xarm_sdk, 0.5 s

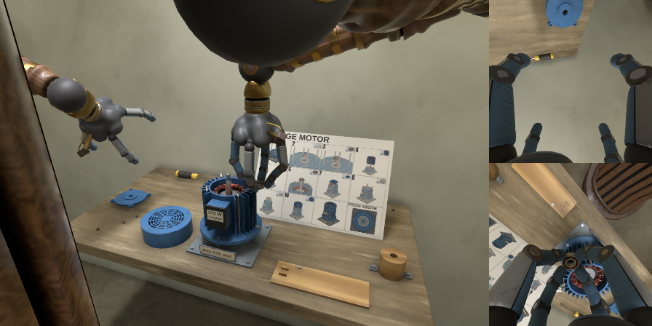R 510 -83 228, 0 -1 -100, -1 100 -1, 30, tips 0 -25 179, 25 0 178, 1 25 178, -24 0 178. L 580 412 289, 77 27 -57, -54 75 -38, 190, tips 0 105 179, 105 0 179, 1 -104 179, -105 0 179. Base. Camera -138 -316 569, 85 35 -39, 37 -93 -2
right.set_servo_cartesian([510.5, -83.3, 227.6, -179.7, -0.1, -179.2])
right.set_gripper_position(131)
right.move_thumb(0.0, -24.9, 178.6)
right.move_index(25.4, -0.4, 178.3)
right.move_middle(0.6, 24.9, 178.4)
right.move_ring(-24.4, 0.0, 178.1)
left.set_servo_cartesian([580.2, 411.9, 288.6, -146.4, 46.6, -118.5])
left.set_gripper_position(825)
left.move_thumb(0.0, 104.9, 179.2)
left.move_index(105.4, 0.4, 178.8)
left.move_middle(0.5, -104.5, 178.8)
left.move_ring(-105.1, -0.2, 178.9)
base.move(0.0, 0.0, 0.0)

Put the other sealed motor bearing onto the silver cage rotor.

right.set_servo_cartesian([536.1, 11.3, 252.5, -180.1, 0.0, -179.1])
right.set_gripper_position(67)
right.move_thumb(0.0, -19.5, 176.2)
right.move_index(18.3, -0.1, 175.2)
right.move_middle(0.3, 17.1, 175.0)
right.move_ring(-16.6, 0.2, 175.1)
left.set_servo_cartesian([580.3, 412.6, 288.1, -146.4, 46.6, -118.6])
left.move_index(105.1, 0.4, 178.9)
left.move_middle(0.6, -104.2, 178.8)
left.move_ring(-105.6, -0.4, 178.8)
base.move(0.2, 0.0, 0.0)
